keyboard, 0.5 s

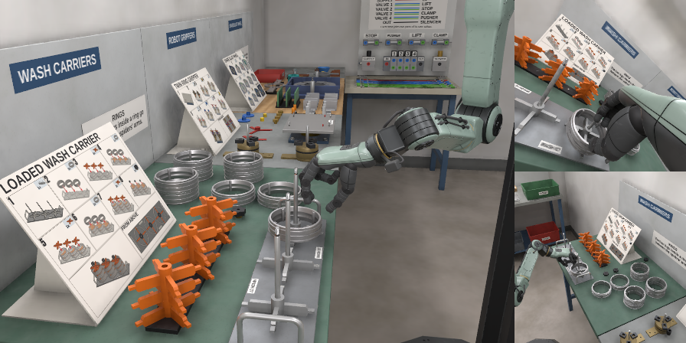R 135 432 970, -29 95 13, -88 -32 37, 32, tips 20 31 148, 31 82 150, 8 82 149, -13 48 79. Base. Camera 543, -1 35 94, 100 2 0

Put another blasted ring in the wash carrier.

> a15 r108 w27 q8
